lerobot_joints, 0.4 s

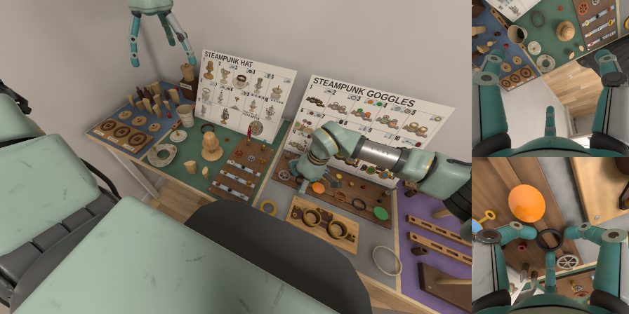R joints 78 20 -97 96 -132 96 107, 475 -49 816, 0 0 -100, -53 85 0, 48, tips 0 -32 133, 28 16 133, -27 16 133. L joints -20 142 13 87 -70 96 -111, 450 419 1184, 0 0 -100, 0 -100 0, 142, tips 0 82 147, 71 -41 147, -71 -41 147. Torso joints 360. Base. Head 26 53. Camera 92 35 1385, 53 27 -80, 45 -90 0
{"right_j1.pos": 78.2, "right_j2.pos": 19.6, "right_j3.pos": -97.2, "right_j4.pos": 96.1, "right_j5.pos": -131.8, "right_j6.pos": 95.9, "right_j7.pos": 107.2, "right_grip.pos": 34, "right_thumb_x.pos": 0.0, "right_thumb_y.pos": -31.8, "right_thumb_z.pos": 133.0, "right_index_x.pos": 27.6, "right_index_y.pos": 16.0, "right_index_z.pos": 132.8, "right_middle_x.pos": -27.5, "right_middle_y.pos": 16.0, "right_middle_z.pos": 132.6, "left_j1.pos": -20.0, "left_j2.pos": 141.8, "left_j3.pos": 12.5, "left_j4.pos": 87.0, "left_j5.pos": -69.6, "left_j6.pos": 96.0, "left_j7.pos": -111.0, "left_grip.pos": 100, "left_thumb_x.pos": 0.0, "left_thumb_y.pos": 82.0, "left_thumb_z.pos": 146.6, "left_index_x.pos": 71.1, "left_index_y.pos": -41.0, "left_index_z.pos": 146.5, "left_middle_x.pos": -71.1, "left_middle_y.pos": -41.1, "left_middle_z.pos": 146.5, "t1.pos": 359.7, "forward.pos": 0.0, "left.pos": 0.0, "turn_left.pos": 0.0, "pan.pos": 26.5, "tilt.pos": 53.3}

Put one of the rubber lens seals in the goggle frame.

{"right_j1.pos": 78.2, "right_j2.pos": 19.6, "right_j3.pos": -97.3, "right_j4.pos": 96.0, "right_j5.pos": -131.8, "right_j6.pos": 95.9, "right_j7.pos": 107.1, "right_grip.pos": 27, "right_thumb_x.pos": 0.0, "right_thumb_y.pos": -27.8, "right_thumb_z.pos": 133.0, "right_index_x.pos": 23.6, "right_index_y.pos": 14.0, "right_index_z.pos": 132.8, "right_middle_x.pos": -23.5, "right_middle_y.pos": 13.8, "right_middle_z.pos": 132.5, "left_j1.pos": -20.0, "left_j2.pos": 141.8, "left_j3.pos": 12.5, "left_j4.pos": 87.0, "left_j5.pos": -69.6, "left_j6.pos": 96.0, "left_j7.pos": -111.0, "left_grip.pos": 100, "left_thumb_x.pos": 0.0, "left_thumb_y.pos": 82.0, "left_thumb_z.pos": 146.6, "left_index_x.pos": 71.1, "left_index_y.pos": -41.0, "left_index_z.pos": 146.5, "left_middle_x.pos": -71.1, "left_middle_y.pos": -41.1, "left_middle_z.pos": 146.5, "t1.pos": 359.6, "forward.pos": 0.0, "left.pos": 0.0, "turn_left.pos": 0.0, "pan.pos": 26.5, "tilt.pos": 53.3}
